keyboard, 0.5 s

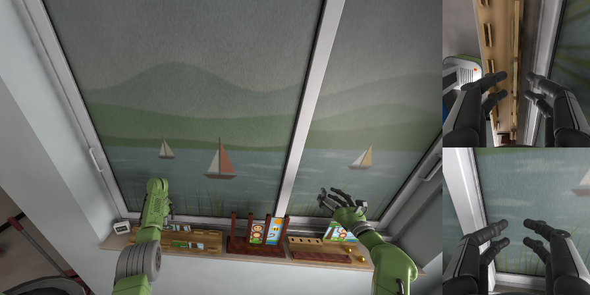R 451 459 471, -5 0 100, 100 0 5, 25, tips 19 -21 146, 18 20 146, -18 20 146, -18 -20 147. L -290 714 530, 1 100 3, 7 -3 100, 31, tips 19 24 147, 18 -23 147, -18 -23 147, -18 23 147. Base. Camera 1724, 0 45 89, 100 0 0

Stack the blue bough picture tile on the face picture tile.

R> x1 L> d2 f18 s1 x15 thumb 0 -9 0 index 0 8 0 middle 0 7 0 ring 0 -8 0
